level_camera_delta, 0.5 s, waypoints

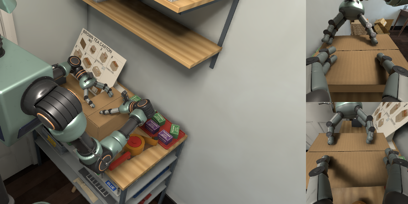R -40 974 1022, -63 53 57, 65 -6 76, 126, tips 0 -77 145, 12 74 146, -12 74 146. L -105 973 1050, 71 40 -58, -66 9 -75, 99, tips 0 58 145, 12 -58 146, -12 -58 146. Base. Camera 1178, 11 67 74, 99 -16 0

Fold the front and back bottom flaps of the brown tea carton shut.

R503505500500500499493t500507502i500500500m500500500 L494503459495485494501t500500501i500500500m500500500 B500500500
